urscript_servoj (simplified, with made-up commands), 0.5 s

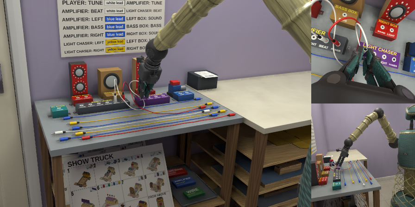R joints 139 -2 -12 92 -6 -21 32, 908 -362 67, 42 -23 -88, -53 -85 -2, 11. Torso joints 526. Base. Camera 131 739 503, 51 -79 -34, -83 -55 3
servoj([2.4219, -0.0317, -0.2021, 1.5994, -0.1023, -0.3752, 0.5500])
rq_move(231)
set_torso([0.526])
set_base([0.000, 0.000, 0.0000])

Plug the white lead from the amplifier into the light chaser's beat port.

servoj([2.4016, -0.0316, -0.2032, 1.5978, -0.1003, -0.3623, 0.5522])
rq_move(255)
set_base([0.000, 0.000, -0.0001])
